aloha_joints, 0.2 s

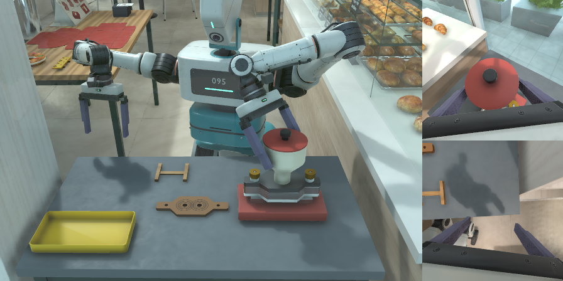R joints 146 80 -121 127 -73 98 -138, 343 -340 94, 14 1 -99, 8 -100 0, 128. L joints 142 32 -120 111 -83 101 -57, 459 275 182, 32 55 -77, 87 -50 0, 128. Torso joints 192. Base. Camera 1384 386 788, -81 -27 -52, -31 95 -3
[2.476, 0.553, -2.100, 1.929, -1.441, 1.763, -1.000, 1.00, 2.546, 1.394, -2.106, 2.218, -1.280, 1.715, -2.410, 1.00, 0.192, 0.000, 0.000, 0.000]

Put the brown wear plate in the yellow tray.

[2.484, 0.545, -2.089, 1.926, -1.426, 1.773, -0.998, 1.00, 2.546, 1.395, -2.106, 2.218, -1.280, 1.715, -2.410, 1.00, 0.192, 0.000, 0.000, 0.000]
